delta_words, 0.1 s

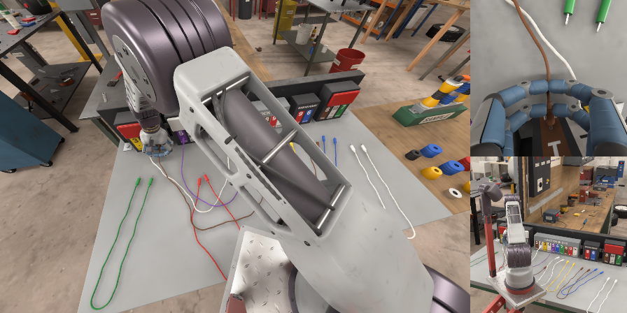R -331 560 408, -17 99 -3, -97 -17 -17, 0, tips 18 -7 130, 18 7 130, -18 12 129, -18 -9 129. Base. Head 16 55. Camera 594, 0 82 57, 100 0 0

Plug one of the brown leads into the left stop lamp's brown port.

R left 1 up 1 away 5 tipaway 0t500518486i500473477m500475482r500526480 B500500500
